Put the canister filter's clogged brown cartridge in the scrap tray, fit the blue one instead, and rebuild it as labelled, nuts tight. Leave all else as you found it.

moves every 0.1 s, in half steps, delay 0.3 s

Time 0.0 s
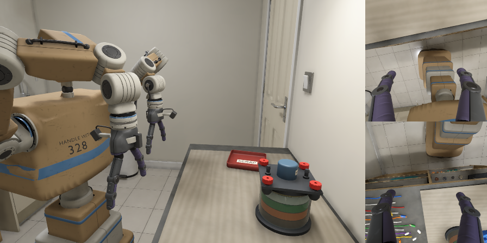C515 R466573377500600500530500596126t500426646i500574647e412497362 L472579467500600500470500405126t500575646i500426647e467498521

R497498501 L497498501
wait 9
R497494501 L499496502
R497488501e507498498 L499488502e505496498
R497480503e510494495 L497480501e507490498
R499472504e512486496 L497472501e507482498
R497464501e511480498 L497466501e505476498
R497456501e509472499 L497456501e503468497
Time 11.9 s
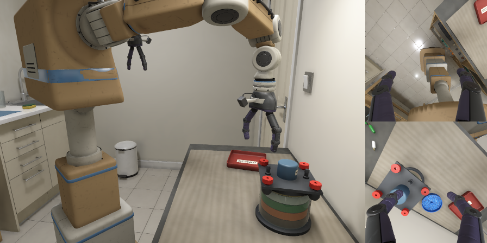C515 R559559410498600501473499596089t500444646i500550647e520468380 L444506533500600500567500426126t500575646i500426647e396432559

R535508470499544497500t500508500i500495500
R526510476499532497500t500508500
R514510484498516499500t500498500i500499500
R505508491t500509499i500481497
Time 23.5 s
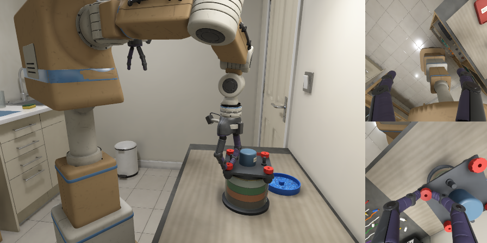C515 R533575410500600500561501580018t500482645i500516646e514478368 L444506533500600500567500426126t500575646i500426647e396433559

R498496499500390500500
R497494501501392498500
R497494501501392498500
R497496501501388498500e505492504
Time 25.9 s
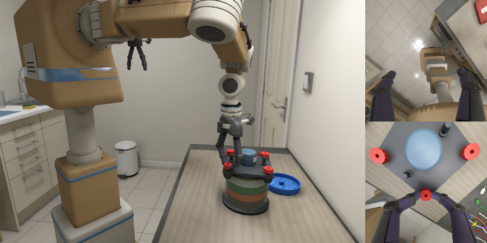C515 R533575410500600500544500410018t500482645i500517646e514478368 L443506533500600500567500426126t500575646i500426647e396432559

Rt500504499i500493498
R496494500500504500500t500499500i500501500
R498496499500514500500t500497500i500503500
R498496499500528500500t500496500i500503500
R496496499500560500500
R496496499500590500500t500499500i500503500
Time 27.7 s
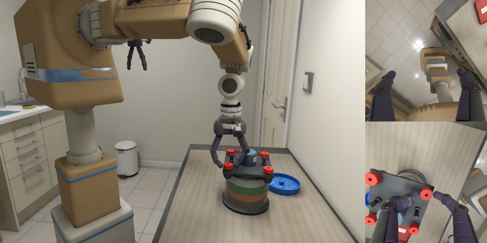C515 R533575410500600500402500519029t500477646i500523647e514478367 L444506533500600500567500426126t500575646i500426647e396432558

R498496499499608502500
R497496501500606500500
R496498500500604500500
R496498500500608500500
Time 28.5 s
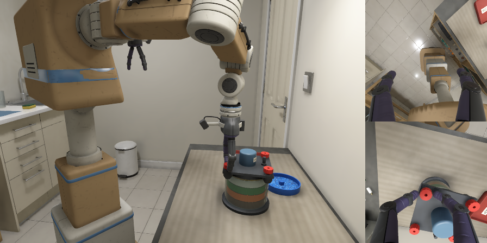C515 R533575410500600500521500598030t500476646i500523647e514479367 L444506533500600500567500426126t500575646i500426647e396432558

R496496500500588500500
R496498499500566500500i500494500
R497496501500538500500t500499500i500494500
R496496500500510500500t500504498i500493497
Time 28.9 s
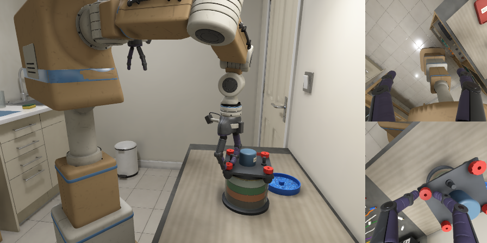C515 R533575410500600500581500559023t500479646i500519647e514479368 L444506533500600500567500426126t500575646i500426647e396432558

R496498500500490500500t500510496i500486494
R496498499500472500500t500514495i500481491
R496496499500438500500
R496496499500406500500
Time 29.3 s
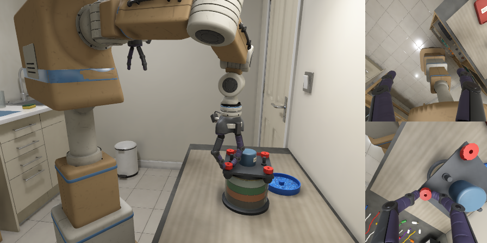C515 R533575410500600500588500547019t500481645i500517647e514479368 L444506533500600500567500426126t500575646i500426647e396432558

R496496499500392500500e505494504
R498494499501388498500
R498494499501388498500
R498496499500388500500
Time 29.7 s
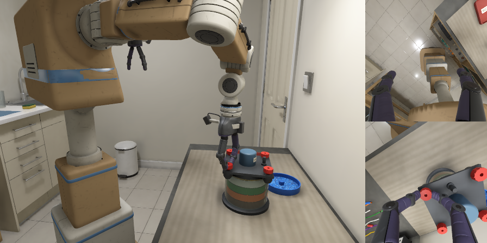C515 R533575410500600500545501589018t500482645i500517646e514479368 L443506533500600500567500426126t500575646i500426647e396432558

R498496499500390500500
R497494501501390498500
R497496501501388498500
R497496501501386498500
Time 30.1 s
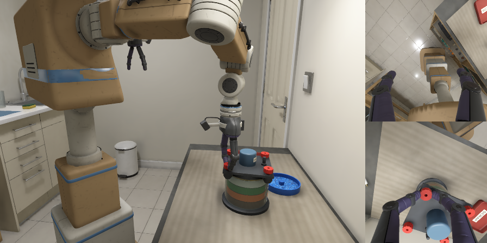C515 R533575410500600500464500593018t500482645i500517646e514479368 L443506533500600500567500426126t500575646i500426647e396432558

R497494501501386498500e507492505
R497494501500390500500
R497496501500388500500
R497496501501388498500
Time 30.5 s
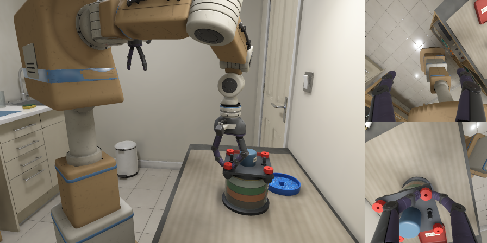C515 R533575410500600500407500536018t500482645i500517646e514478367 L444506533500600500567500426126t500575646i500426647e396432558

R497494501501388498500
R497494501501388498500
R497496501501388498500
R497494501501390498500
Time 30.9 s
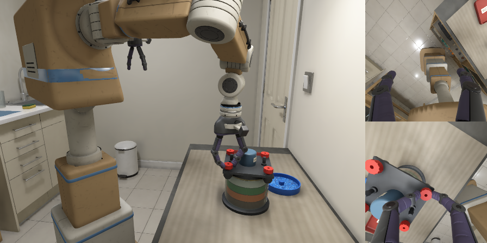C515 R533575410500600500410500456018t500482645i500517646e514478367 L443506533500600500567500426126t500575646i500426647e396432558

R497494501500388500500
R497496501500388500500
R497494501501386498500e505494504
R497494501501394498500
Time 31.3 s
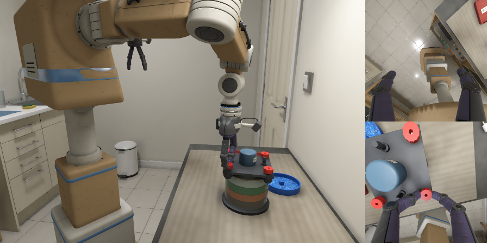C515 R533575410500600500471500404018t500482645i500517646e514478368 L444506533500600500567500426126t500575646i500426647e396432559

R497496501500432500500
hold
hold
hold
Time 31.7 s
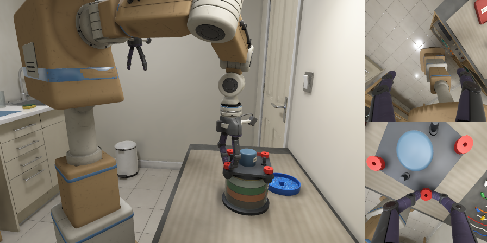C515 R533575410500600500540500408018t500482645i500517646e514477368 L443506533500600500567500426126t500575646i500426647e396432559

Rt500506498i500490496
R497494501501504498500t500501500i500499500
R497494501500514500500t500498500i500502500
R496496500500528500500t500496500i500504500
R496498499500560500500
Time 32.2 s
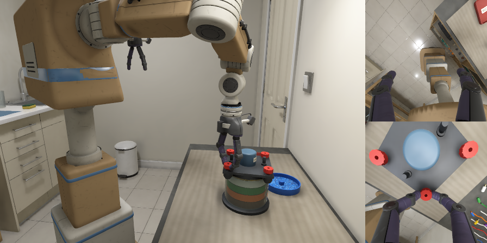C515 R533574410500600500541500409020t500482645i500518647e514477368 L444506533500600500567500426126t500575646i500426647e396432559

R496498499500590500500t500499500
R496498499500604500500t500499500i500502500
R496498499500606500500
R497496501500608500500
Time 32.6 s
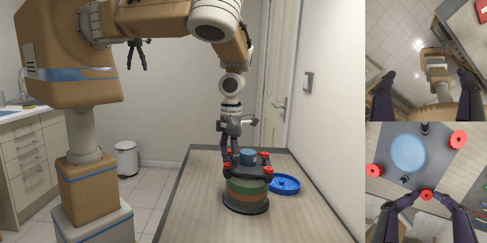C515 R533574410500600501499501400027t500478645i500521647e514478368 L444506533500600500567500426126t500575646i500426647e396432559

R496498500499606502500
R496498500500608500500t500499501e504496506 Le501500496
R496496499498606499500
R497494501500608500500
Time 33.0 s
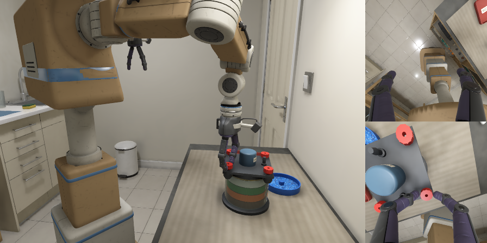C515 R533575410500600501428500431029t500477645i500523647e514479367 L443506533500600500567500426126t500575646i500426647e396432559

R496496500500608500500
R498498499500606500500
R498498499499608502500
R497496501500606500500
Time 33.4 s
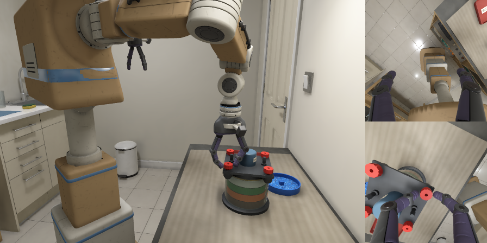C515 R533575410501600500400501502030t500476646i500523647e514478367 L443506533500600500567500426126t500575646i500426647e396432558

R496496500500606500500
R496496500500608500500
R496496499500608500500
R498498499500608500500e504496506 Le501500496
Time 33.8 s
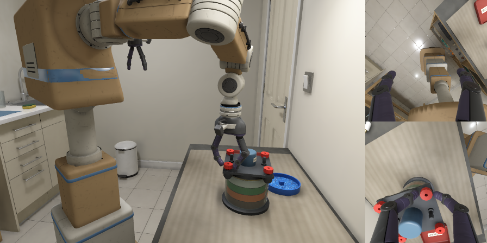C515 R533575410500600500431500573030t500476646i500523647e514479367 L444506533500600500567500426126t500575646i500426647e396432558

R497498501500606500500
R497496501500606500500
R496496499499606502500
R498496499500608500500
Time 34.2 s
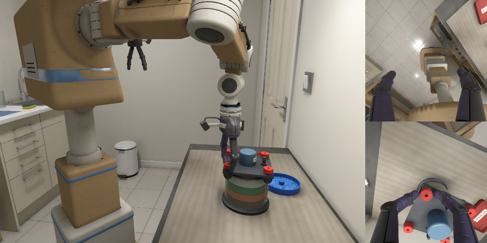C515 R533575410500600500505500600030t500476646i500523647e514479368 L443506533500600500567500426126t500575646i500426647e396432558

R496496500500604500500t500506500i500494500
R496496500500588500500
R496496500500566500500t500506500
R497496501500536500500t500502499i500499499
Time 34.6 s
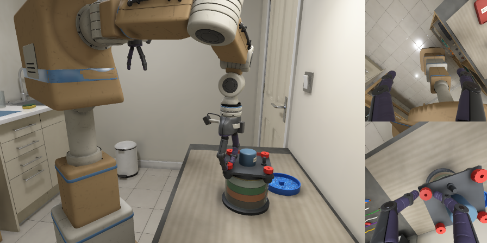C515 R533575410500600499574501567028t500478646i500522647e514479368 L444506533500600500567500426126t500575646i500426647e396432558

R497498501500510500500t500506498i500492497
R497498501500490500500t500511496i500485494
R497496501501472498500t500514494i500480492
R497496501501438498500
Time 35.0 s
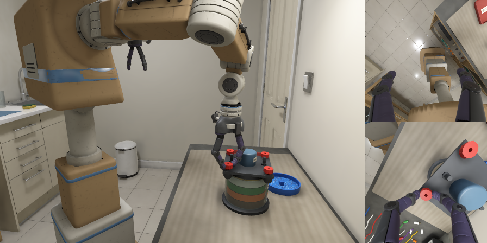C515 R533575410499600499591501541021t500481646i500518646e514479368 L443506533500600500567500426126t500575646i500426647e396432558

R498496499500404500500t500514494e505494504
R498496499500388500500
R497494501501386498500
R497494501501388498500
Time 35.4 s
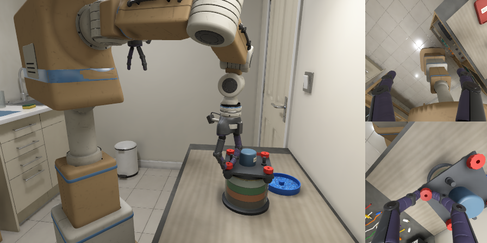C515 R533575410500600499565501576018t500482646i500517646e514479368 L443506533500600500567500426126t500575646i500426647e396432558

R497496501500386500500
R497496501500388500500
R497494501500390500500
R497494501501388498500e504494501
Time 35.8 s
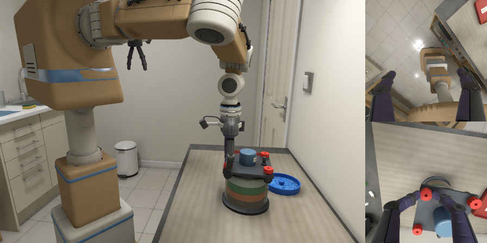C515 R533575410500600500486500599018t500482646i500517646e514479368 L444506533500600500567500426126t500575646i500426647e396432558

R497496501501388498500
R497494501501386498500
R497494501500388500500
R497496501500386500500
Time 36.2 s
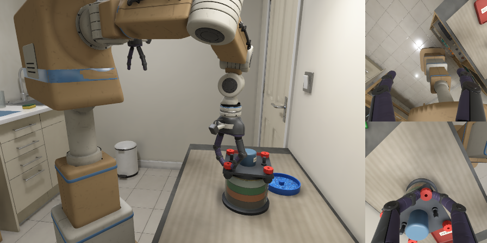C515 R533575410500600500417500556018t500482646i500517646e514478368 L444506533500600500567500426126t500575646i500426647e396432558

R497496501501390498500
R497494501501388498500
R497494501501386498500
R497494501500386500500e505494504
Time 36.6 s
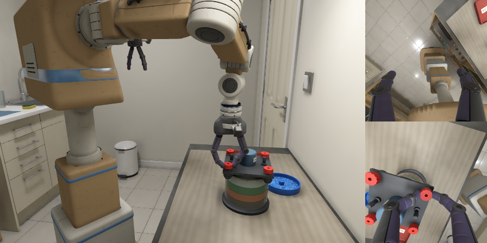C515 R533575410500600500403500477018t500483646i500517646e514478367 L444506533500600500567500426126t500575646i500426647e396432558

R497494501500388500500
R497494501501386498500
R496496499501386498500
R496496499501386498500
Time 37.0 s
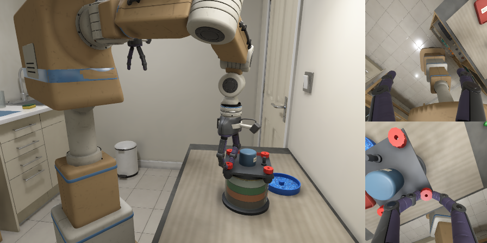C515 R533575410499600500452500412018t500483646i500518646e514478368 L444506533500600500567500426126t500575646i500426647e396432558

R498494499500394500500
R498494499500434500500
hold
hold
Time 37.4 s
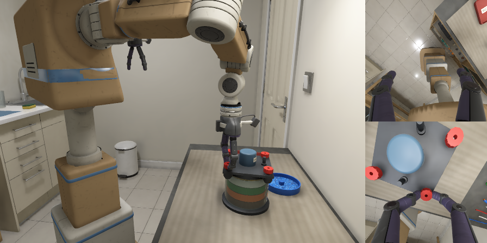C515 R533575410500600500531500405018t500483646i500517646e514478368 L443506533500600500567500426126t500575646i500426647e396432558

hold
Rt500507498i500490497
R497496501500504500500t500501500i500499500
R497496501500512500500t500498500i500502500
R496496500500528500500t500496500i500504500e503494503
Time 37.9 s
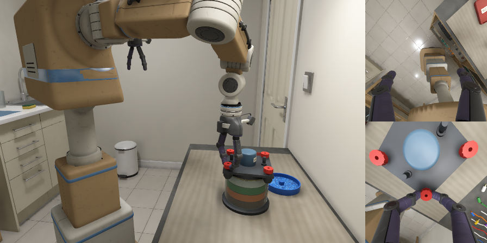C515 R533575410500600500541500409019t500482646i500517646e514478368 L443506533500600500567500426126t500575646i500426647e396432558

R496496499500560500500 Le506506500
R498496499500590500500
R496498499500604500500t500498500i500502500
R496496500500608500500e505496504
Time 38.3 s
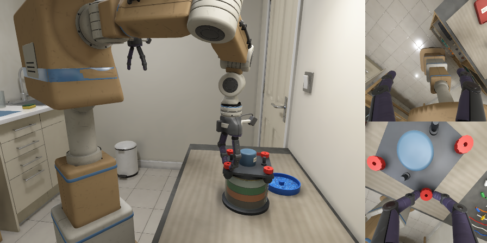C515 R533574410500600500518500402026t500479646i500521647e514478368 L444506533500600500567500426126t500575646i500426647e396432558

R496498500500606500500
R497498501500604500500
R496498500500606500500
R496496500500606500500
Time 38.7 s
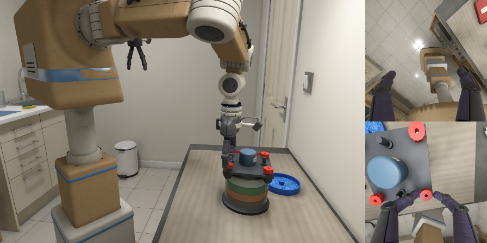C515 R533574410500600501443501418029t500477646i500523647e514478367 L444506533500600500567500426126t500575646i500426647e396432559

R496496500499608502500
R496496499499606502500
R498496499500606500500
R498496499498608499500
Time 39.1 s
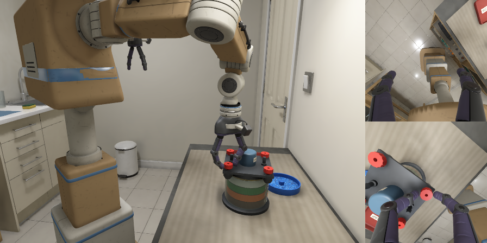C515 R533575410500600500401500483030t500477646i500523647e514478367 L444506533500600500567500426126t500575646i500426647e396432559

R497496501500606500500e505496508 Le501500496
R497498501500608500500
R497496501500608500500
R496496499499608502500
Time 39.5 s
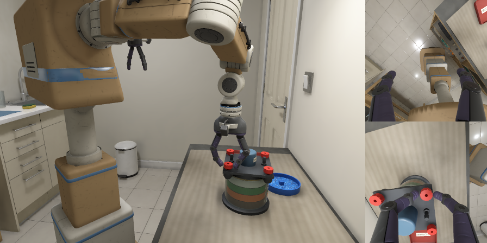C515 R533575410500600500419500558030t500477646i500523647e514478368 L444506533500600500567500426126t500575646i500426647e396432559

R496496500500606500500
R496498500500606500500
R497496501500606500500
R498496499500606500500
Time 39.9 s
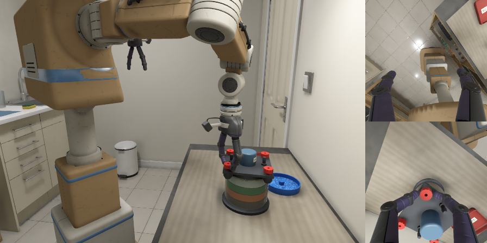C515 R533575410500600500485500599030t500477646i500523647e514479368 L444506533500600500567500426126t500575646i500426647e396432558

R496496499500606500500
R496496500500604500500t500506500i500495500
R496498500500590500500e505496504
R497498501500568500500t500506500i500495500
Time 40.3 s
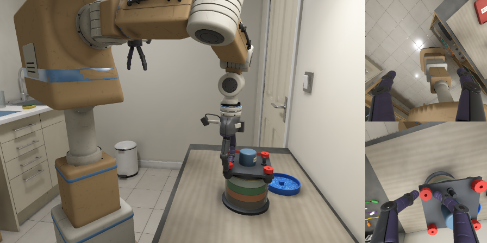C515 R533574410500600500559500581030t500477646i500523647e514479367 L444506533500600500567500426126t500575646i500426647e396432558

R497496501500538500500t500501499i500499499
R497496501500510500500t500506497i500492497
R497496501500490500500t500511495i500485494
R497496501500472500500t500514495i500481493
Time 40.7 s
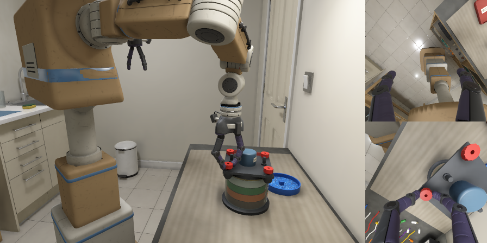C515 R533575410500600499591501542022t500481647i500519647e514479368 L443506533500600500567500426126t500575646i500426647e396432558

R498496499501438498500
R498494499501404498500
R497494501500390500500
R497496501500388500500
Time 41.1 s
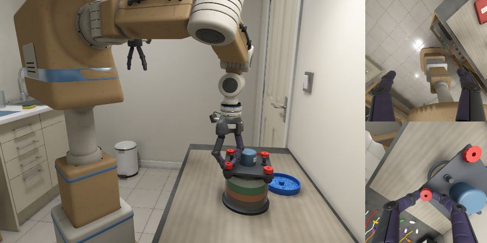C515 R533575410500600500579500562018t500482646i500517646e514479368 L444506533500600500567500426126t500575646i500426647e396432558

R497496501500388500500
R497496501501388498500
R498496499501386498500e504494501
R498494499500388500500
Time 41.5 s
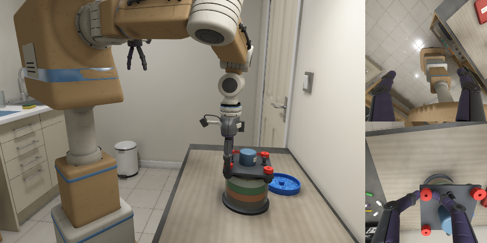C515 R533575410500600500509501600018t500482646i500517646e514479368 L444506533500600500567500426126t500575646i500426647e396432558

R497494501500388500500
R497496501500386500500
R497496501501386498500
R497496501501386498500
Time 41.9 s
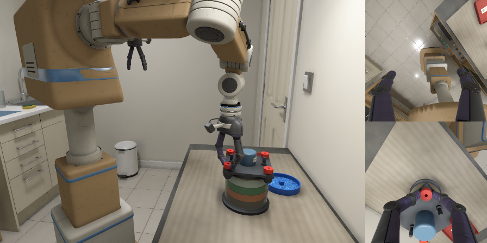C515 R533575410500600500431500573018t500482646i500517646e514478368 L443506533500600500567500426126t500575646i500426647e396432558

R497494501501386498500
R497494501500390500500
R497496501500386500500
R497496501501384498500e502492505 Le501500496
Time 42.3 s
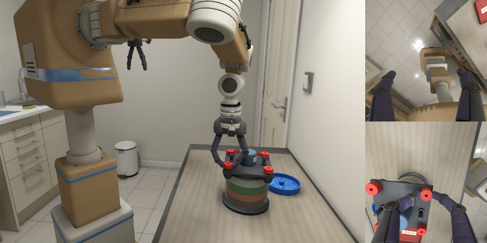C515 R533574410500600500400500498018t500483646i500517646e514479367 L443506533500600500567500426126t500575646i500426647e396432558

R496494500501386498500
R496494500501388498500
R497496501500388500500
R497496501500386500500
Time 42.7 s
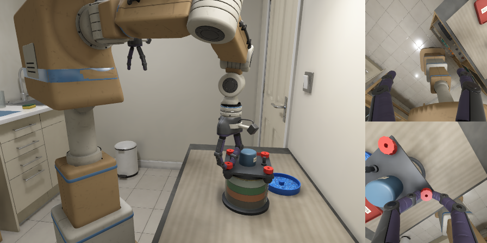C515 R533574410500600500435500424018t500483646i500518646e514478368 L443506533500600500567500426126t500575646i500426647e396432558

R496494499501388498500
R496494499501388498500
R498494499500386500500
R498492499500394500500
